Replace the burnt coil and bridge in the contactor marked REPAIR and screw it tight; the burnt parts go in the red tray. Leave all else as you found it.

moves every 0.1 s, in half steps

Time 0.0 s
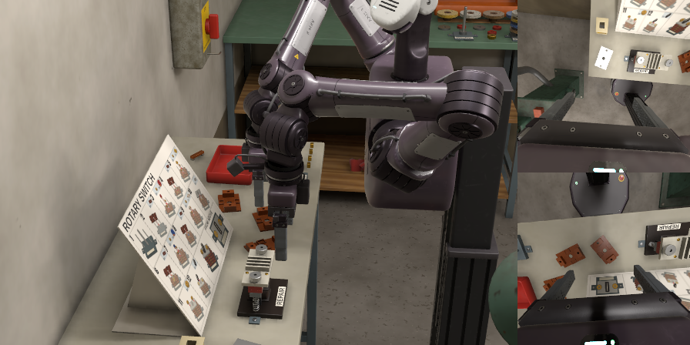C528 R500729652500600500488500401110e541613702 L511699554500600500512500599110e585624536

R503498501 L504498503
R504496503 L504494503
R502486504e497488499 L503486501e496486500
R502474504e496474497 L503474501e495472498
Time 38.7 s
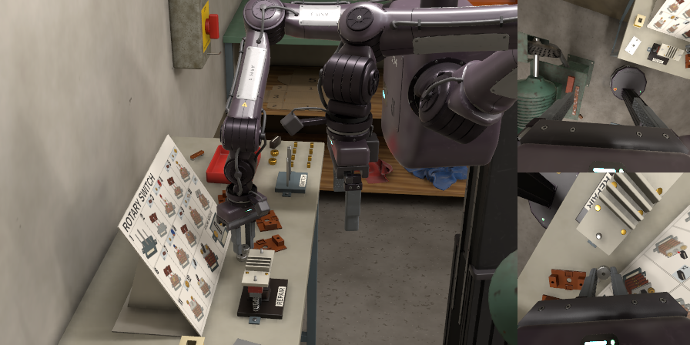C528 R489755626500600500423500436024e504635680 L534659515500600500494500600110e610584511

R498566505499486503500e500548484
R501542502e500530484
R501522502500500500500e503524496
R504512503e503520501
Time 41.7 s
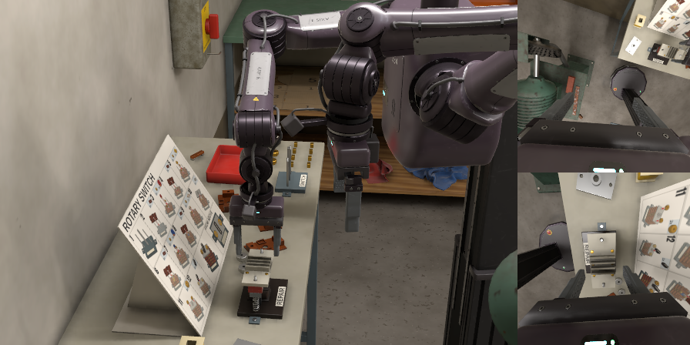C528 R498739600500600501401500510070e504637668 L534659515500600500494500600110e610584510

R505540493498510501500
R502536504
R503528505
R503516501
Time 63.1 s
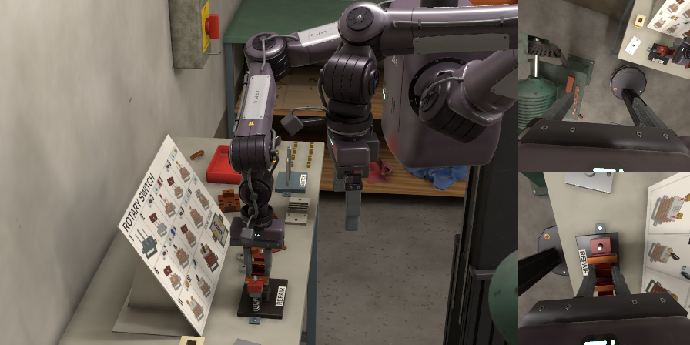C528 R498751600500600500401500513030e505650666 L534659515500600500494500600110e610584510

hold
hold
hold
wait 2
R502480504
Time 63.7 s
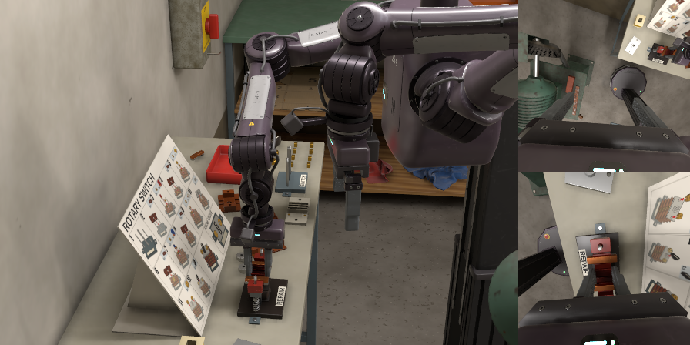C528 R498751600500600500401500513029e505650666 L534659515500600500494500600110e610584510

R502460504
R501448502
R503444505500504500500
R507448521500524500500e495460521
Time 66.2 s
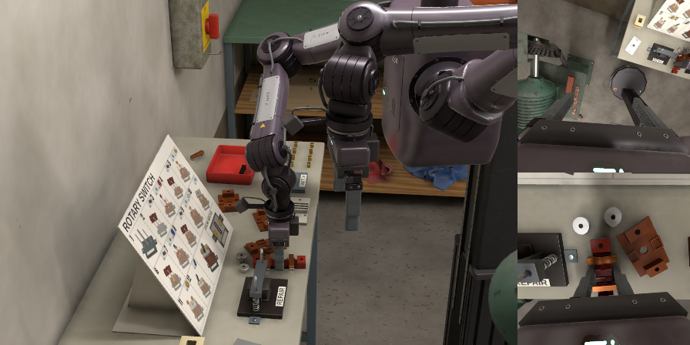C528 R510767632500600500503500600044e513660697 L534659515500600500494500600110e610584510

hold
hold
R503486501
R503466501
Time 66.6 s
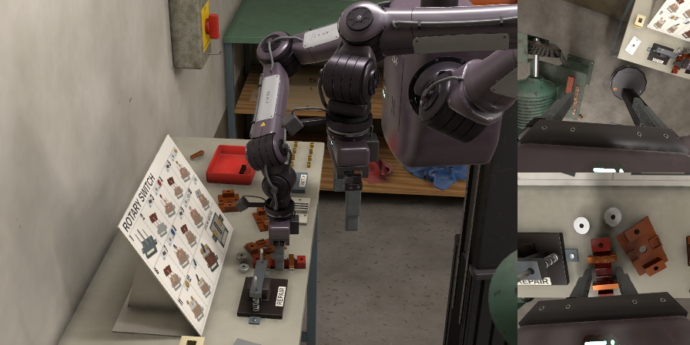C528 R510765632500600500503500600044e513660697 L534659515500600500494500600110e610584510

R499442498500494500500
R497420490500482500500
R490412469500458500500
R481416447502428499500
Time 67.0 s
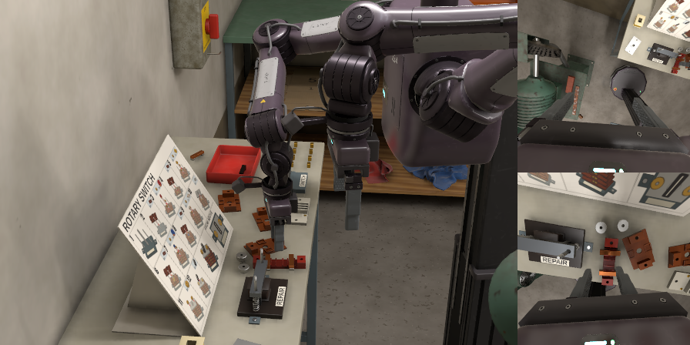C528 R508748627500600500480500598044e510652697 L534659516500600500494500600110e610584510

R476432429502406499500
R472456422500396500500e474456417
R471482420500396500500e481466413
R472500422500396500500e488476409
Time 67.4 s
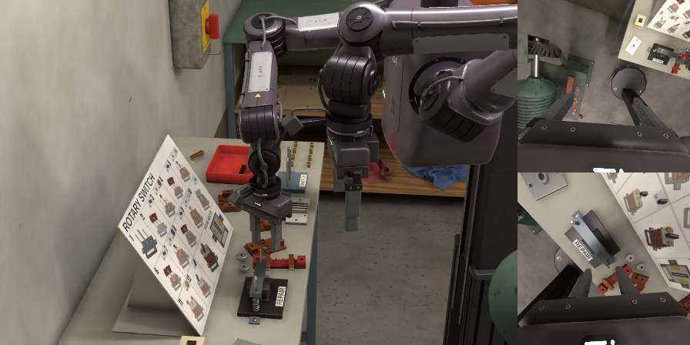C528 R501740610500600500417500555044e504643680 L534659515500600500494500600110e610583510

R479522434500408500500
R483542450498430501500
R489554472498456501500
R497556490
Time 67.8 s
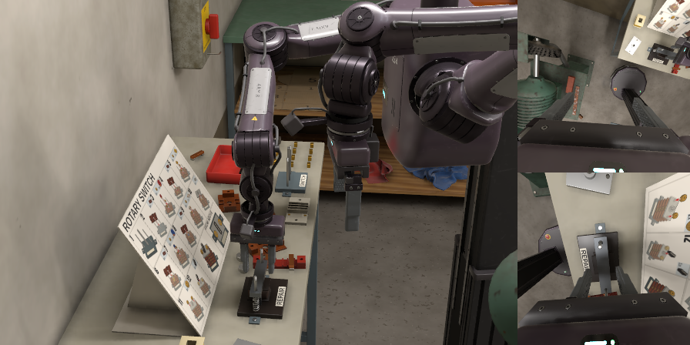C528 R498750600500600500401500513044e504644665 L534659515500600500494500600110e610584510

R501540502
R503518505
hold
R502498504500500500500
R501498502
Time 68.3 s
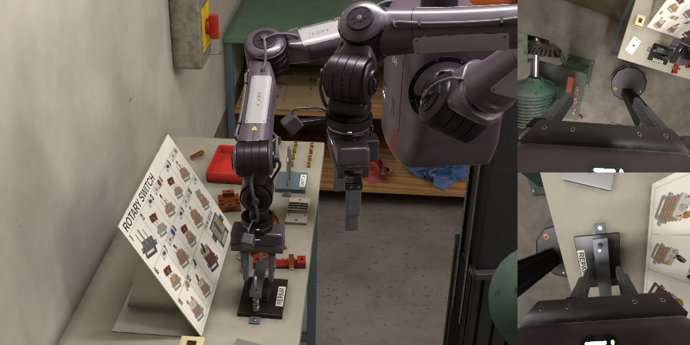C528 R498754600500600500401500513044e505647663 L534659515500600500494500600110e610584510

hold
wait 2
R504498503500500500474
hold
hold
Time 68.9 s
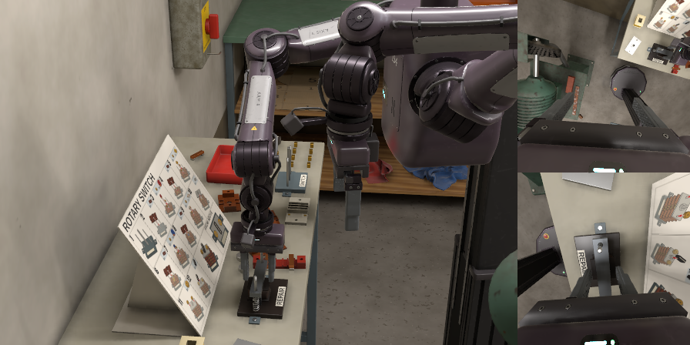C528 R498754600500600500401500512044e505647663 L534659515500600500494500600110e610584510

hold
hold
hold
hold
hold
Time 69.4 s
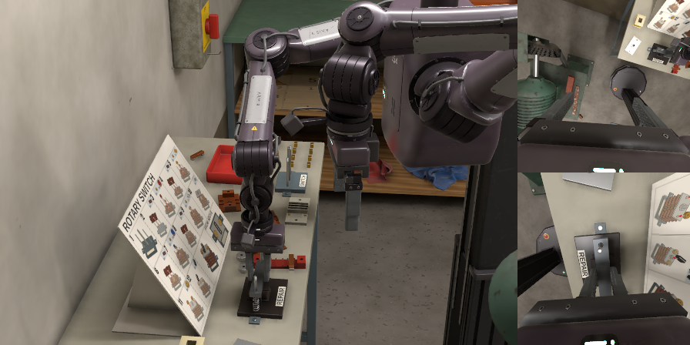C528 R498754600500600500401500512024e505647663 L534659515500600500494500600110e610584510

R501484502498500501492
R501468502
R501456502
R504450503
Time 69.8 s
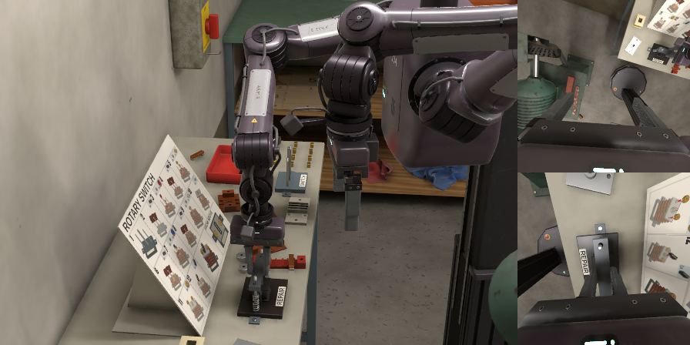C528 R498749600500600500401500512024e504644665 L534659515500600500494500600110e610584510

R504448503
R502452504500504500500
R508460519500522500500
R515468537500544500500
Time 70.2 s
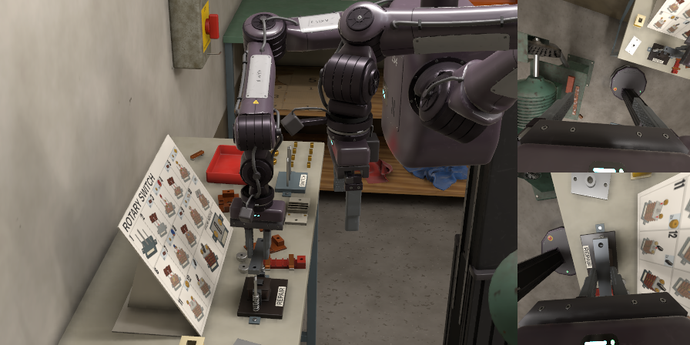C528 R498739601500600500402500520024e504639669 L534659515500600500494500600110e610584510

R522482558500570500500
R528496574500592500500
R532510581500602500500e511520576
R532522581500604500500e513506566
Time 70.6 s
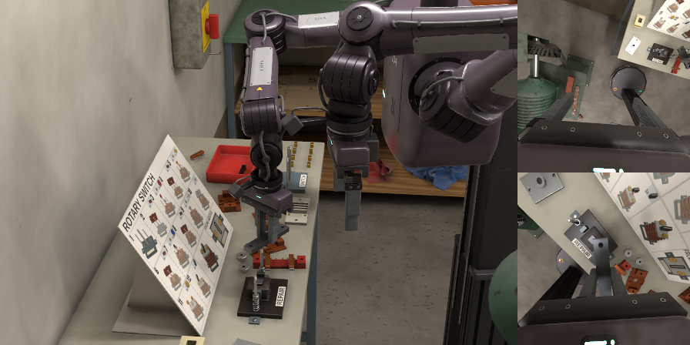C528 R503738616499600500433500575024e505642684 L534659515500600500494500600110e610584510

R532542576500602500500e517518566
R529560571500594500500e523542560
R522576554499570498500
R513582534500542500500
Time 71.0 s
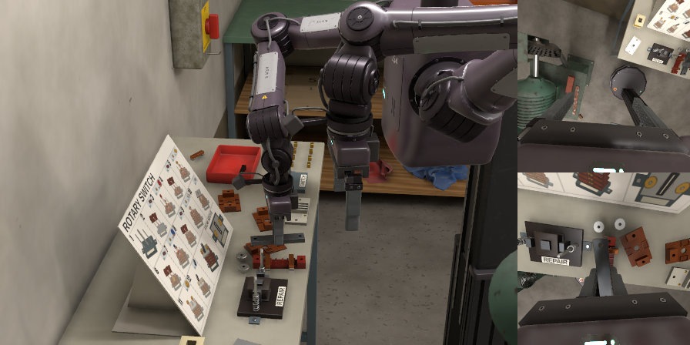C528 R509751630500600500495500600024e509649697 L534659515500600500494500600110e610584510

R507566517500518500500
R505540504500504500500
R503520501
R502510499
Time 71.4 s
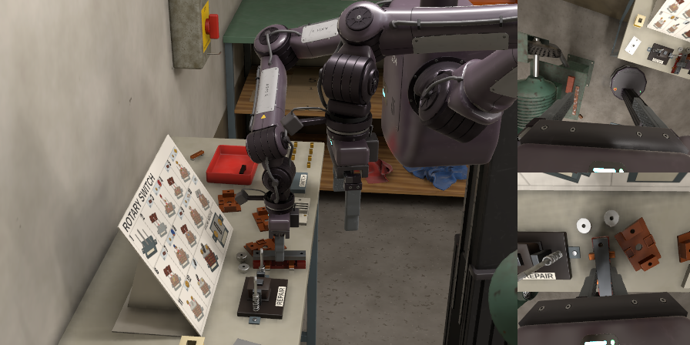C528 R510762632500600500503500600024e511656697 L534659515500600500494500600110e610584510

R501504502
hold
hold
hold
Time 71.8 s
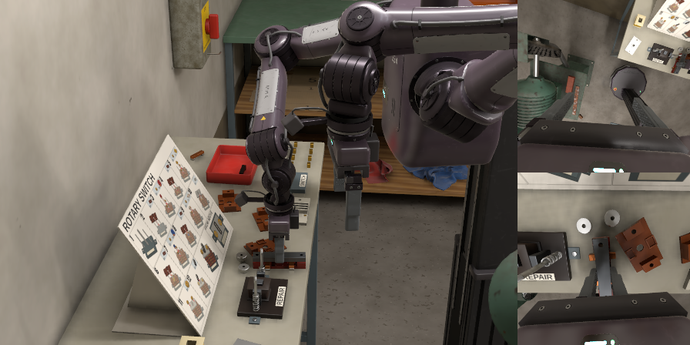C528 R510762632500600500503500600024e511656697 L534659515500600500494500600110e610584510

R501500502500502500538
hold
hold
hold
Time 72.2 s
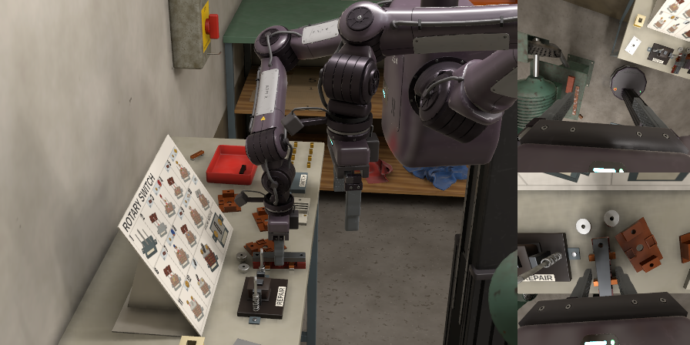C528 R510762632500600500504500600051e511656697 L534659515500600500494500600110e610584510

hold
hold
R503496501
R503484501
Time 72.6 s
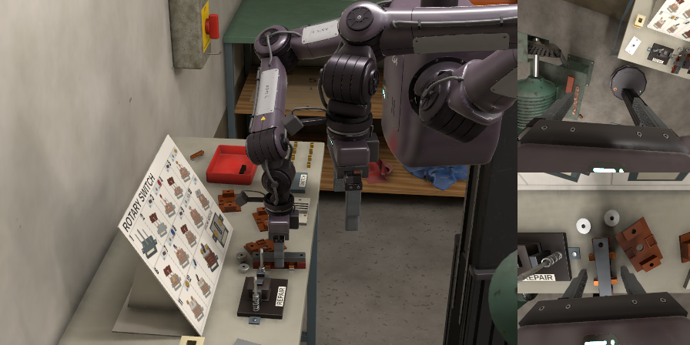C528 R510762632500600500504500600062e511656697 L534659515500600500494500600110e610584510

R502466499498496501500
R496438488498480501500
R489418472500460500500
R482418449501430502500
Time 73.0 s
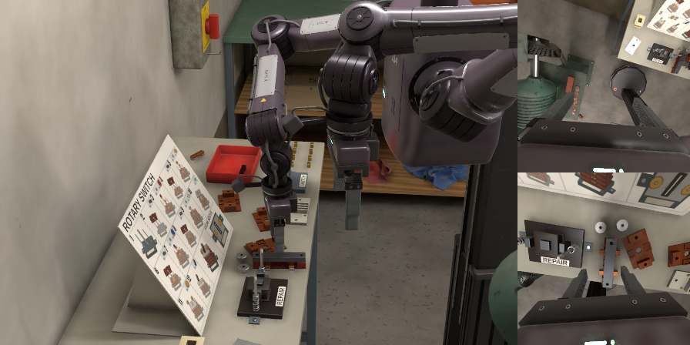C528 R508748628500600500481500598062e509649696 L534659516500600500494500600110e610584510

R476434429501406502500
R471456420502396499500
R471478420502394499500
R473506424500396500500
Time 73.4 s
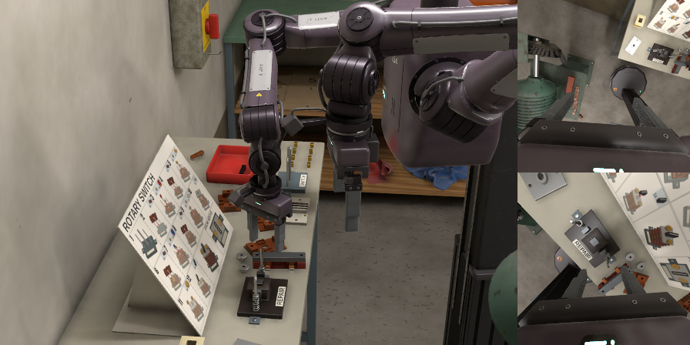C528 R501740610500600500417500556062e504641679 L534659515500600500494500600110e610584510

R477532431500404500500
R483556450498430501500
R490570473498458501500
R497564490498482501500
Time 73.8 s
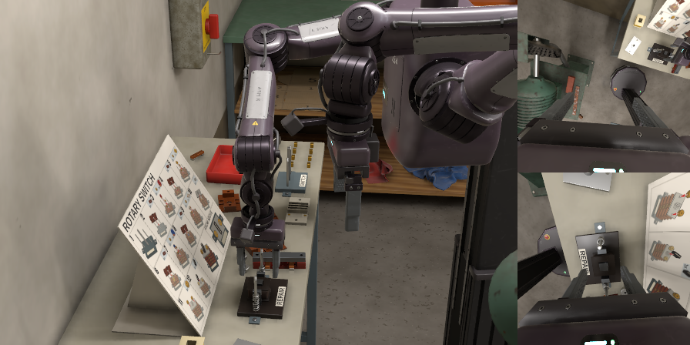C528 R498753600500600500401500513062e504644664 L534659515500600500494500600110e610584510

R500548500
R502538504
R504530503500500500500
R501516502
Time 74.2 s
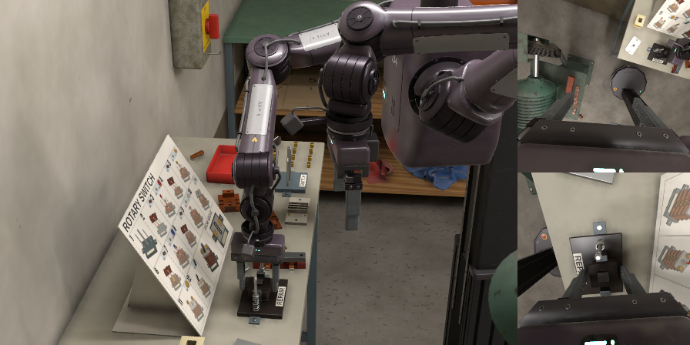C528 R498761600500600500401500512062e506650661 L534659515500600500494500600110e610584510

hold
hold
hold
R502498504498500501481
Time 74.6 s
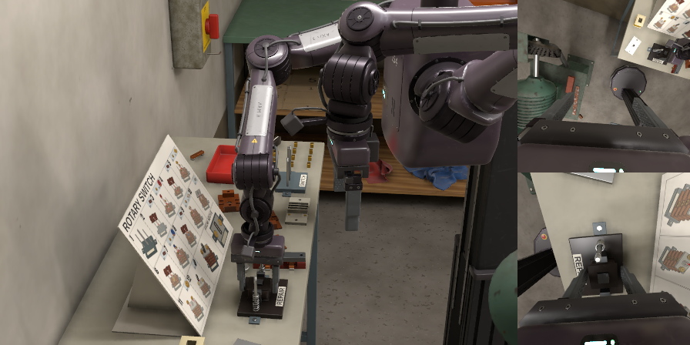C528 R498761600500600500401500513062e506650661 L534659515500600500494500600110e610584510

hold
hold
hold
hold
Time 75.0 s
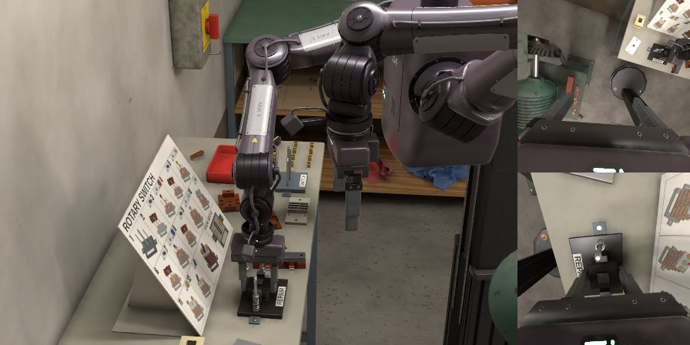C528 R498761600500600500401500513048e506650661 L534659515500600500494500600110e610584510

hold
hold
hold
R503500501500500500493
R503500501500500500504
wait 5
R502480504
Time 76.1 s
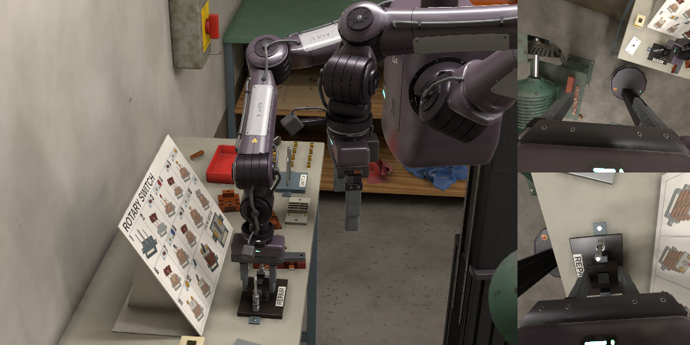C528 R498761600500600500401500513048e506650661 L534659515500600500494500600110e610584510

R502460504
R501448502
R502440504
R501426511500504500500
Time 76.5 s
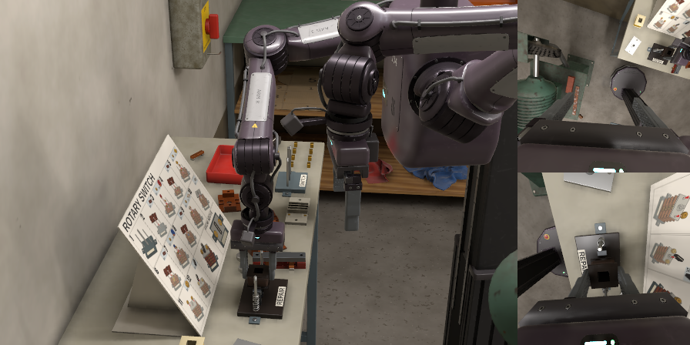C528 R498751600500600499401500512048e504644664 L534659515500600500494500600110e610584510

R499416528500508500500
R494416557500516500500
R488424588500526500500e505448586
R485442608500532500500
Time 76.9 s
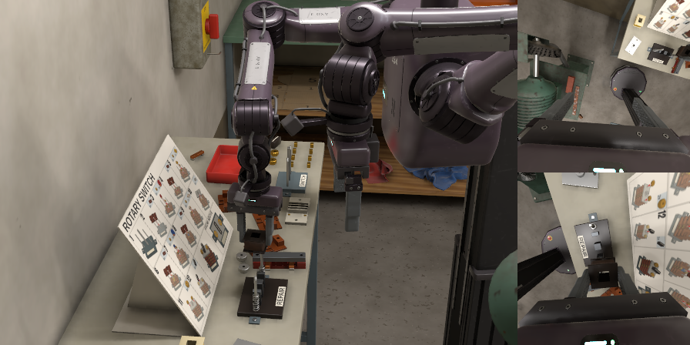C528 R496733611499600500403500525048e504633679 L534659515500600500494500600110e610584510

R483462618502536499500
R483478620502538499500
R484488622500538500500
R484496622500536500500
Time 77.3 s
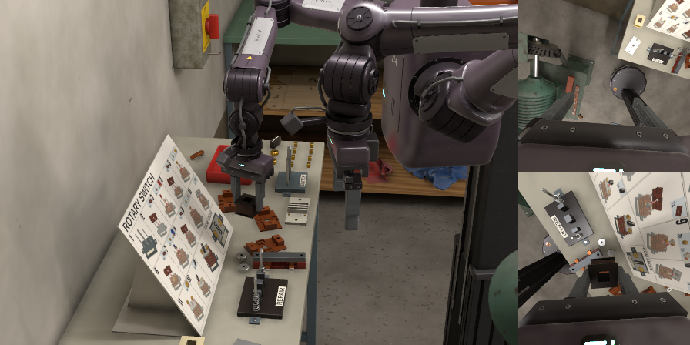C528 R492728638500600500414500551048e511629703 L534659515500600500494500600110e610584510

R484502622500536500500
R484506622500538500500
R485510624500538500500e559502573
R484514622500538500500e555502561
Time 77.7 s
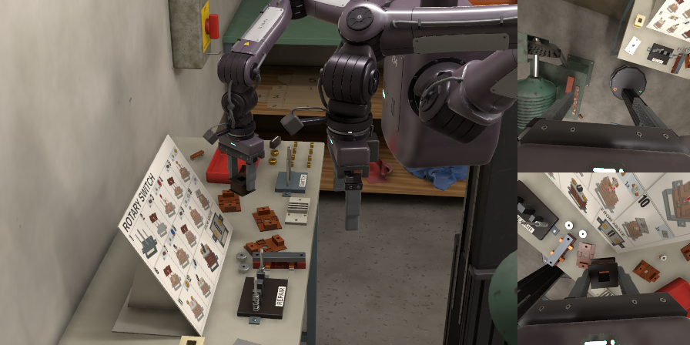C528 R487730665500600499432500573048e523630722 L534659515500600500494500600110e610584511

R482516623500538500500 Le494494497
R483520620501536502500e549506542
R484522619503536501500e542506532
R482518619500536500500
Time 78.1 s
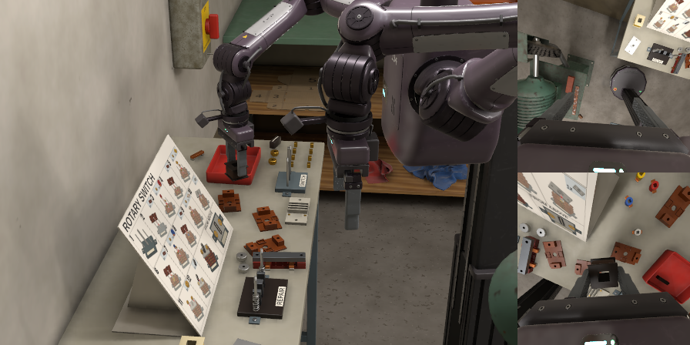C528 R483734691500600500456500590048e535632733 L534659516500600500494500600110e610583510

R483524618500536500500
R485526617501536502500
R485530617501536502500
R483530616500536500500
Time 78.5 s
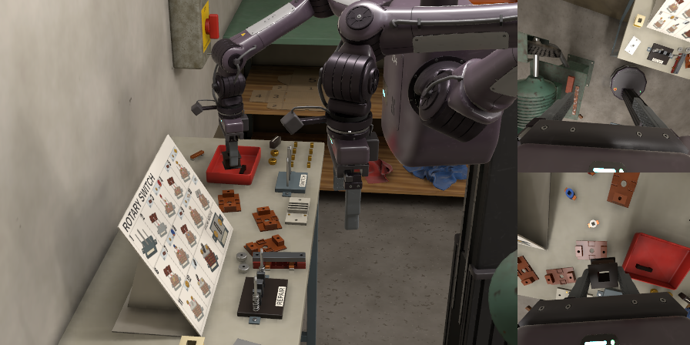C528 R479741718500600499482500598048e542635737 L534659516500600500494500600110e610584510

R484532615502536499500
R484534610503536501500
R485536603501532502500
R490530578501524502500
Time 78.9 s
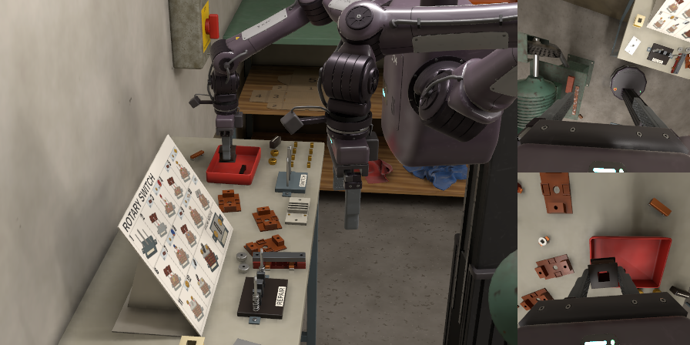C528 R475749742500600499509500600048e538640735 L534659516500600500494500600110e610584510

R494524548501516502500
R497510520
R502500504
hold
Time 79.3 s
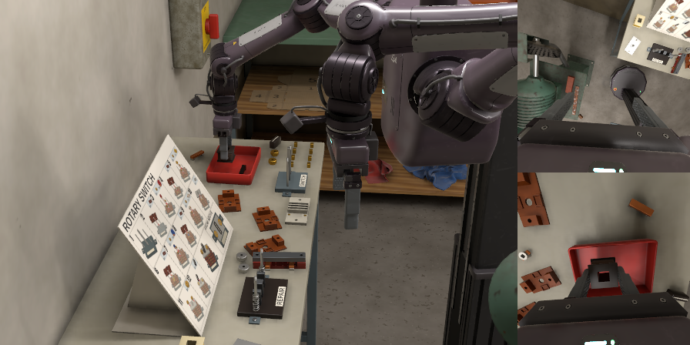C528 R474753749499600500516500599048e536643733 L534659516500600500494500600110e610584510

hold
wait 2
R501496497
R502496495
hold
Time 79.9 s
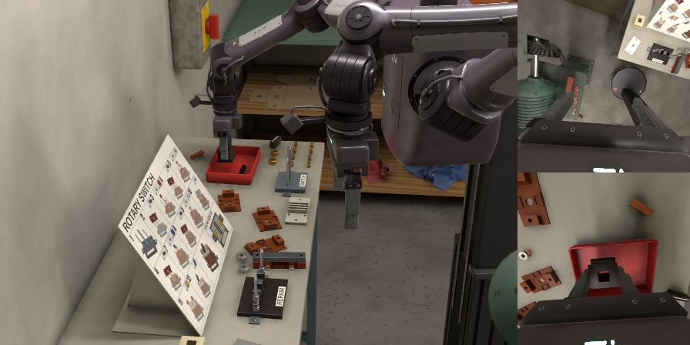C528 R474753749499600500516500599048e536643733 L534659516500600500494500600110e610584510

R503496496
hold
hold
R502504499
R502512499
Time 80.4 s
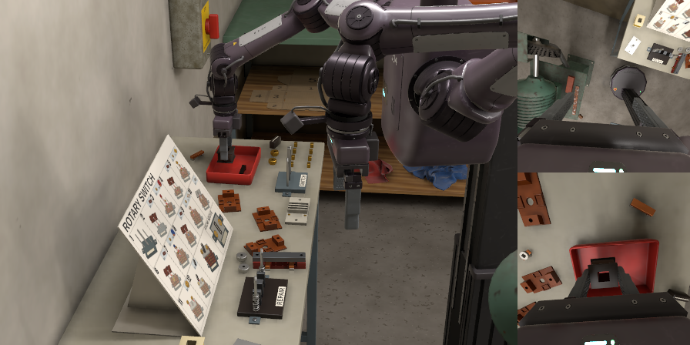C528 R474753749499600500516500599048e536643732 L534659516500600500494500600110e610584510

R503522496
R503530496
R502532499
R504526498
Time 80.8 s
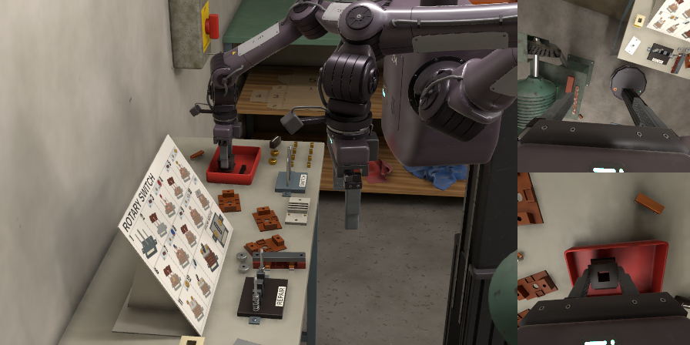C528 R474760749500600500516500599048e533647730 L534659516500600500494500600110e610584510

R504516498
R502508499
hold
R504498498
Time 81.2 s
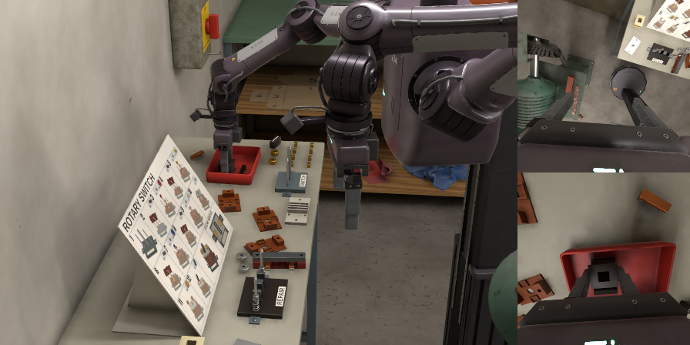C528 R474763748499600500516500599048e532649729 L534659516500600500494500600110e610584510

hold
hold
R502498499500500500514
hold
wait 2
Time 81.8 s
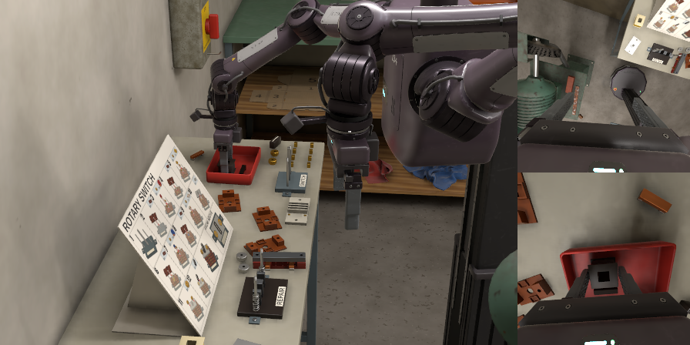C528 R474763748499600500516500599060e532649729 L534659516500600500494500600110e610584510

hold
hold
R502494499
R504476498e500480504
R504454495
